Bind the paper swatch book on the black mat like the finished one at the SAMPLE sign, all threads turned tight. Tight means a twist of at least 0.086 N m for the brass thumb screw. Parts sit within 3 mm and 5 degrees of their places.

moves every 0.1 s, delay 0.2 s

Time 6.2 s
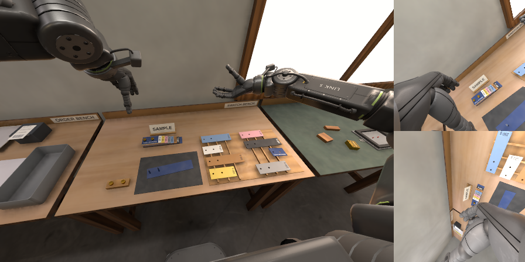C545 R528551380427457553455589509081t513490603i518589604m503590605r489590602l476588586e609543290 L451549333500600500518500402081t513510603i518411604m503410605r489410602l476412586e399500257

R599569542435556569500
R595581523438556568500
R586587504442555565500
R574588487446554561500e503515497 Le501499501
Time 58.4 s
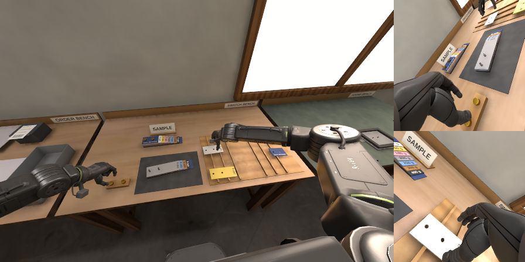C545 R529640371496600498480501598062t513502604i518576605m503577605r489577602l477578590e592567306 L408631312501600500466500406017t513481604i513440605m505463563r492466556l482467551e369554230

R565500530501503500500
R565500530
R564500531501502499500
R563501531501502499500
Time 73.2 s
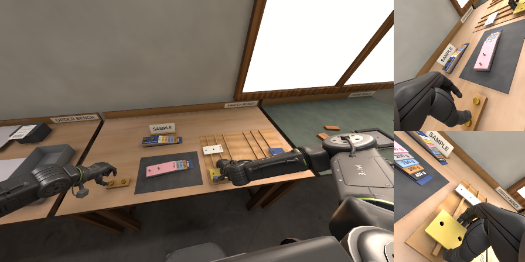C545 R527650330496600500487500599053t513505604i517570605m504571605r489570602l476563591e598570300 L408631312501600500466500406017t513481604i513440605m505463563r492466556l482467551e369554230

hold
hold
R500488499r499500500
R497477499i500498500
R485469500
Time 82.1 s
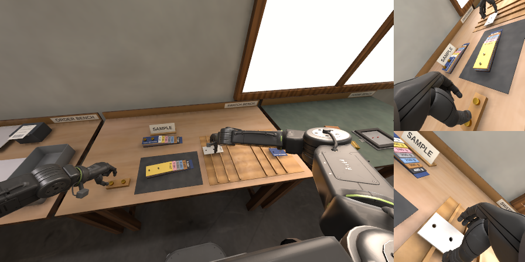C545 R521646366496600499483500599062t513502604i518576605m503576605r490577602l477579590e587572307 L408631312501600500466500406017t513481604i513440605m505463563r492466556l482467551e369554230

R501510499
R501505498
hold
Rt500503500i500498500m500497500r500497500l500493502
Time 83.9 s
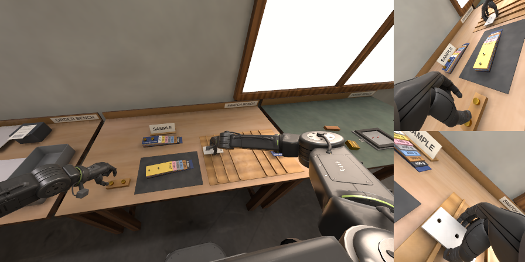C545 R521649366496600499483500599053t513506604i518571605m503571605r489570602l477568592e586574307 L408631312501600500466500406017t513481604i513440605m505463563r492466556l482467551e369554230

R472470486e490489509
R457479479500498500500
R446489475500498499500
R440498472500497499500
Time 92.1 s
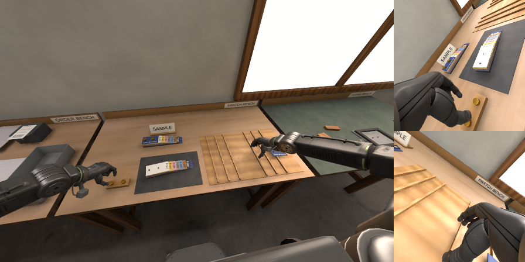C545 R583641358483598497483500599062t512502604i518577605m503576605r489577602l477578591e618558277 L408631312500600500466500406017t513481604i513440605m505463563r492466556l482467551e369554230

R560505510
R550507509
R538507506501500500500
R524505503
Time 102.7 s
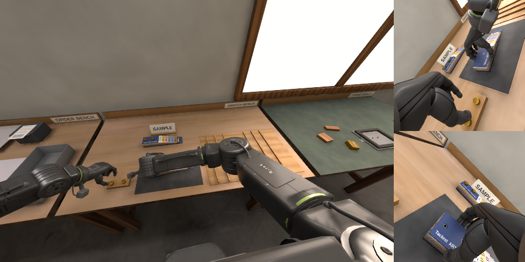C545 R446645333498600499472500596057t513504604i518574605m503573605r489574602l477570592e529584310 L408631312501600500466500406017t513481604i513440605m505463563r492466556l482467551e370554230

Rr500501500
Rl500502499
hold
hold
R502490499t500498500i500502500m500502500r500502500l500503499 L503506502500504501500
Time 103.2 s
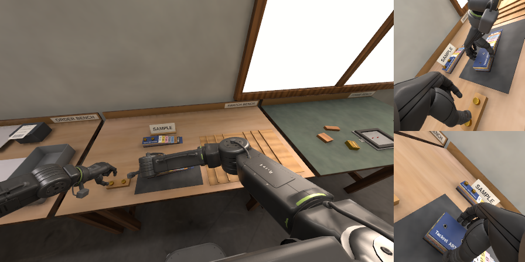C545 R446645333498600499472500596059t513504604i518574605m503575605r489575602l478574592e529584310 L408631312501600500466500406017t513481604i513440605m505463563r492466556l482467551e370554230

R506482500500499500500t500504500i500498500m500497500r500497500l500495501 L506513505500507501500
R517481504500493500500t500509500i500492500m500491500r500492500l500489501 L508520508500511500500
R529488507500487499500t500513500i500488500m500488500r500488500l500485501 L509522509500512500500
R539495509500482499500t500512500i500488500m500488500r500488500l500488500e547489513 L508520509500512500500e504507522
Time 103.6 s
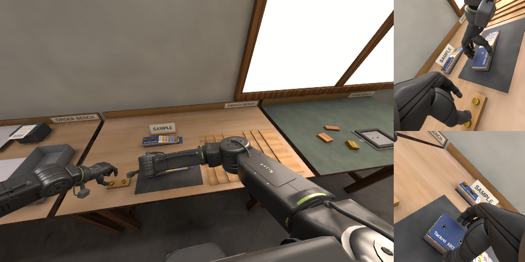C545 R446643333498600499472500596060t513503604i518575605m503575605r489575602l477576591e529584311 L409633313500600500463500407017t513481604i513440605m505463563r492466556l482467551e370554232

R544499510500480499500t500511500i500488500m500488500r500488500l500489500e551488511 L507517507500510500500
R546501510500479499500t500510500i500488500m500488500r500488500l500495500e553487508 L505510504
R545502510500480499500t500509500i500494500m500494500r500494500l500495500e551486505
R542504509500481499500t500503500i500495500m500496500r500496500
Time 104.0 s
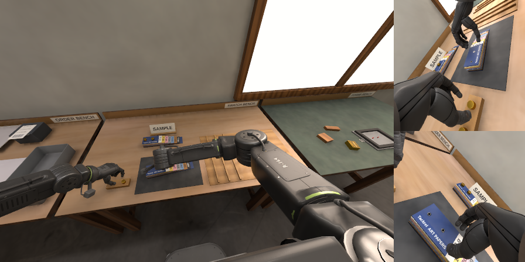C545 R459640336499600499453500588028t513518605i518559606m503559606r489559602l477558592e548579315 L411641316500600499449500414017t513481604i513440605m505463563r492466556l482467551e371557241

R536506508501483500500t500504500
R527508506500488500500t500503499i500496499m500497499
R517511504500493500500t500502500i500499500m500499500
R509512501
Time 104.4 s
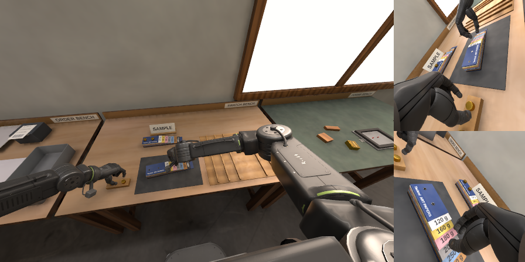C545 R472642339500600500434500575016t513524605i518553606m503553606r489554602l477555592e562576316 L411641317500600500448500414017t513481604i513440605m505463563r492466556l482467551e371557241

R504512500
R502508499
R501504499
hold
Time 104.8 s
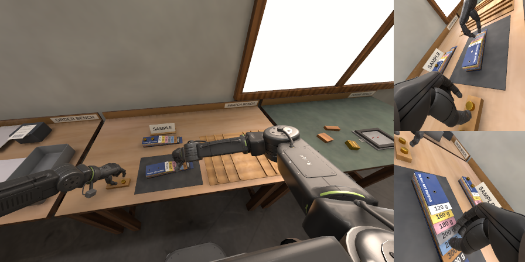C545 R476646340500600500431500573014t513526605i518552606m503553606r489554602l477555592e563577315 L411641317500600499448500414017t513481604i513440605m505463563r492466556l482467551e371557241

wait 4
L502499499
hold
hold
L502499499
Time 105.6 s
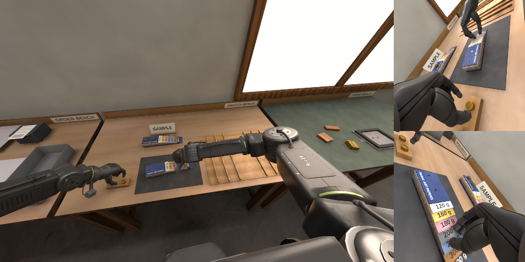C545 R476647340500600500431500573014t513526605i518552606m503553606r489554602l477555592e563578315 L411641317500600500448500414017t513481604i513440605m505463563r492466556l482467551e371557241

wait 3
R501501499
R501504499
R501506499
R501508499
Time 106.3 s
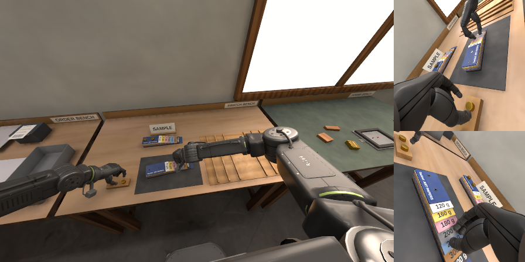C545 R476647340500600500431500573014t513526605i518552606m503553606r489554602l477555592e563578315 L411641316500600500448500414017t513481604i513440605m505463563r492466556l482467551e371557241

R502510499i500501500
R502510499i500502500
L501500500
R503510499i500503501m500503501
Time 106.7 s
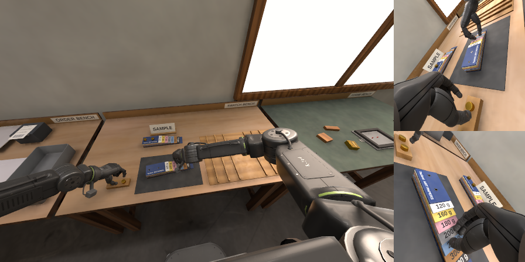C545 R475648341499600501431499573013t513526605i517551604m504551605r489554602l477555592e563579315 L411641317500600500448500414017t513481604i513440605m505463563r492466556l482467551e371557242

hold
Rm500504502
R503509498i500504502m500505502
hold
R503510499i500505502
R503511499i500506503m499506503
L501500500
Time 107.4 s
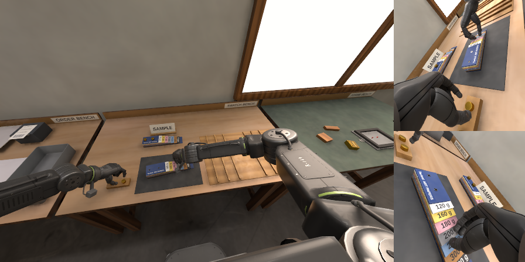C545 R475648341498600501431498573012t513526605i517549604m504550604r489554602l477555592e563579315 L411641317500600500448500414017t513481604i513440605m505463563r492466556l482467551e371557242

Ri501508503m499507503 L501507502
R503512499i501509503 L501514504
Ri501510503m500507503 L501518504
L501518503
Ri501511503m500507503 L501512501
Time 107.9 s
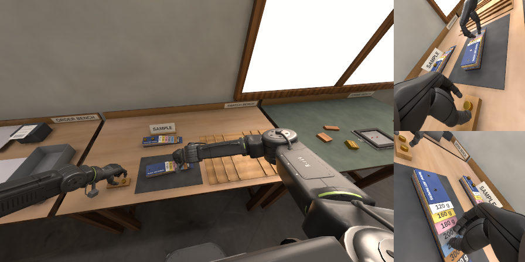C545 R475648342498600501431498573012t513526605i517549604m503551604r489554602l477555592e563579315 L411645318500600500448500414017t513481604i513440605m505463563r492466556l482467551e372558245

Ri501512503
Ri501513503m499508503
Lt500498500i500502500
Ri501514503 Lt500495500i500504500
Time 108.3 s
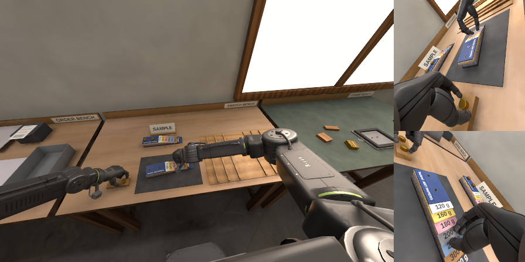C545 R475648342498600501431498573013t513526605i518550605m503552605r489554602l477555592e563579315 L411648318500600500448500414017t513481604i513440605m505463563r492466556l482467551e372560246

Ri501514503 Lt500495500i500504500
Ri501515503m500507504 Lt500495500i500504500
Lt500496500i500504500
Ri501515503m500507504 Lt500496500i500504500
Ri501516503 Lt500496500i500505500
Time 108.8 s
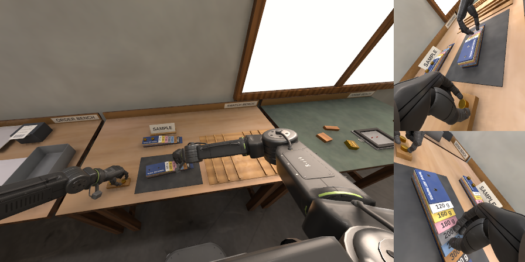C545 R475648342498600501431498573013t513526605i518550605m503553605r489554602l477555592e563579315 L411648318500600500448500414009t513476604i513445605m505463563r492466556l482467551e372560247

R502512499 Lt500499500i500501500
Ri500517503 L500501501t500496499i500505499m500500499r500500499l500500499
Lt500495498i501505498m500500497r500500497l500500498
Ri500517502 Lt500493498i501507498l501500498
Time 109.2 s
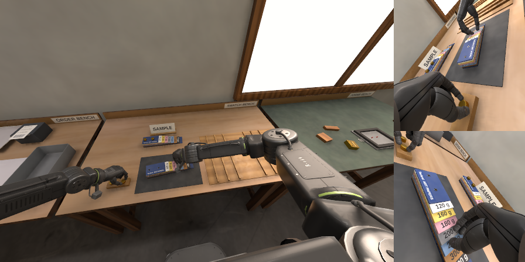C545 R475648341498600501431498573014t513526605i518551605m503553605r489554602l477555592e563579315 L411648318500600500448500414006t513474605i513447606m505463563r492466556l482467551e372560247

Lm500500497l501500498
Ri501517502 Lm500500497r500500498l501500498
Lr500500498l500500498
Lt501493498m500500497r500500498l500500498
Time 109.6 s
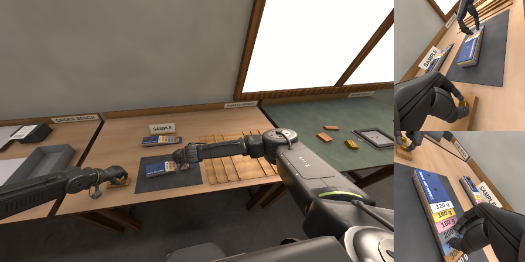C545 R475648341498600501431498573015t513526605i518554605m503554605r489554602l477555592e563579315 L411648318500600500448500414005t513473604i513448605m506463559r492467552l483467548e372560247

Lr500499498
Li501507498m500500498l500499499
Rm499505503 Ll500499499
Lr500499499l500499499
Ri501514502 Lt500493498m500500499l500499499
Ri501513502
L499501502t500492498r500499499
Rm500504503 L499502503i501508498l500500499
hold
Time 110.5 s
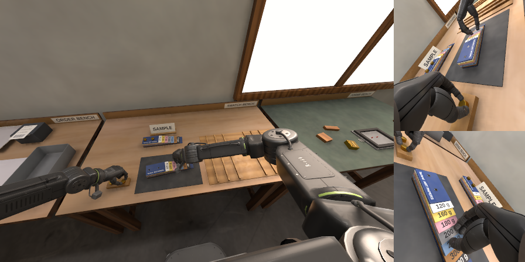C545 R475648341498600501431498573015t513526605i517554605m503554605r489554602l477555592e563579315 L411648318500600500448500414005t513473604i513448605m506463555r492465550l482466545e372560247

hold
Ri501512502
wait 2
L499494501
Rm499503503 L499486501
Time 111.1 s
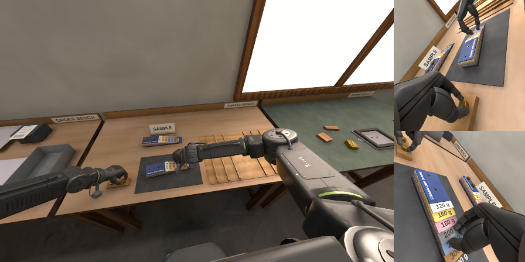C545 R475648342498600501431498573015t513526605i518554605m503554605r489554602l477555592e562579315 L411648319500600500448500414005t513473604i513448605m506463555r492464549l482466544e372560247

Ri501511503 L501476502
L506472504t500495499i500504499
L517475508t500497499i500502499
L531482513t501497499m500500501r500501501l501500501
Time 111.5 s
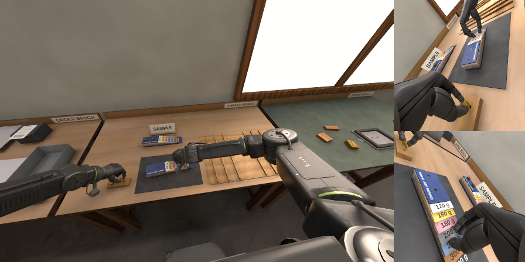C545 R475647342498600501431498573014t513526605i517552606m503552606r489554602l477555592e563579315 L411641319500600500448500414000t512470604i513451605m506463555r492464549l482466544e371558244

Ri501512501m500504502 L544491518m500500502
L552497522
Rm500504501 L557501524e518510543
Ri501512502 L557502524e521510544
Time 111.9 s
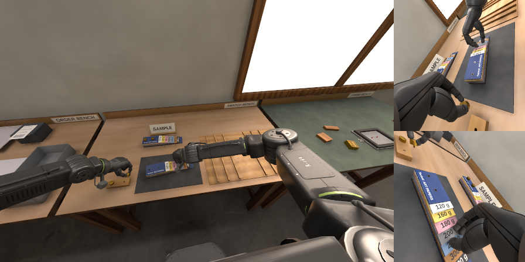C545 R475647342498600501431498573014t513526605i518553606m503553606r489554602l477555592e563579315 L424637324500600499448500414001t513470604i513451604m506463556r492465550l482466545e373558252

L553504522501500500500i500502500r500500501l500501501
L548506519
Ri501512502 L535506513t499500502i500500502m500500506r500501506l500501505
L519504508i500501501
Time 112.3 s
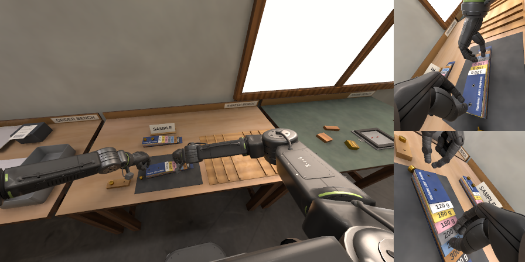C545 R475648341498600501431498573015t513526605i518553605m503553605r489554602l477555592e562579315 L442638332500600500448500414000t513467603i514453604m506463557r492465550l482466546e381562266

Lt499499501i500502501
Lt500495500i501505500
L499501500t500497499i500502499
Ri501511502 L499500500501502500500t500497499i500502499r500500499
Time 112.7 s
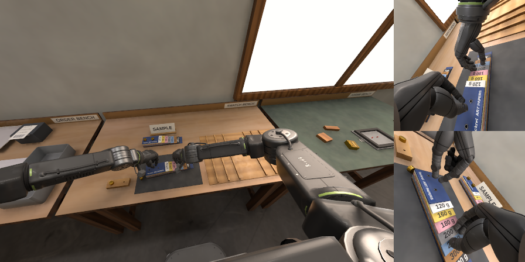C545 R475648341498600501431498573015t513526605i518553605m503553605r489554602l477555592e563579315 L447639333500600500448500414000t512467605i514454606m506463562r492466556l482467550e383564269

Rm499503502 L497500499503508500500t500503500i499496500
L495500497506514501500t500510500i498486501
L493500495507519501500t500514500i498485501r499500500
L493500495508520501500i498484500
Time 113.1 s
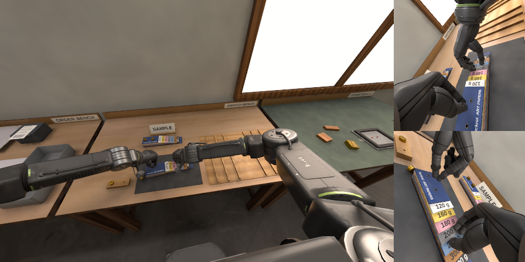C545 R475648341498600501431498573015t513526605i518553605m503553605r489554602l477555592e562579315 L446639333500600503442503419000t512469605i514454606m506463563r492466555l482467550e382563268

R502512499 L493501495507521500500
L493501495508521500500i500496499
Ri501510502 L493500495508521500500i501500499e502476506
L493500496508520501500i501501499e500484502
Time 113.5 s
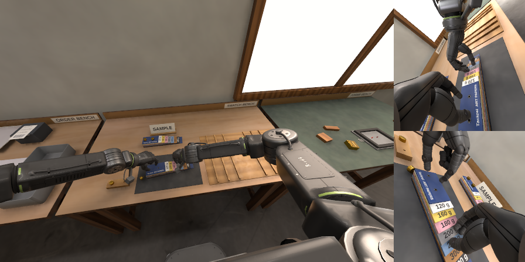C545 R475648341498600501431498573015t513526605i518553605m503553605r489554602l477555592e563579315 L444639331501599512424509436017t512480605i512440606m506463563r491466555l482467550e381558268

L492500497508519502500e493507488
L492501496508520501500e489526478
Rm500504502 L492500495508520501500
L492500494508521500500
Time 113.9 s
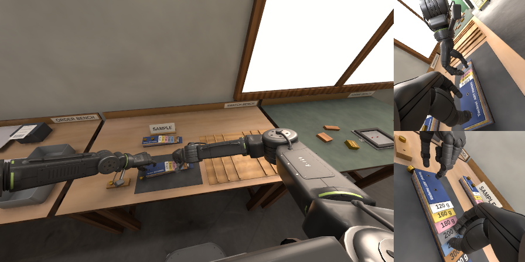C545 R475648341498600501431498573015t513526605i518553605m503553605r489554602l477555592e562579315 L441639330503598521411513456017t512481605i513441605m506463563r491466555l482467550e380558265

L492500495509521500500
L493501495509521500500
L492501496509521501500
L493500496508521501500
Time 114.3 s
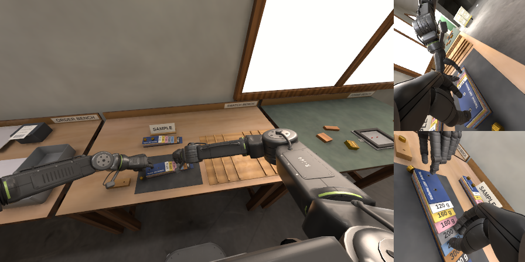C545 R475648341498600501431498573015t513526605i518553605m503553605r489554602l477555592e563579315 L439639328509595529403516480017t512481605i513441605m506463563r491466555l482467550e377567258

L492500496508521501500
L492501496508520501500
Ri500509502 L492501495508520501500
L492502495508520501500
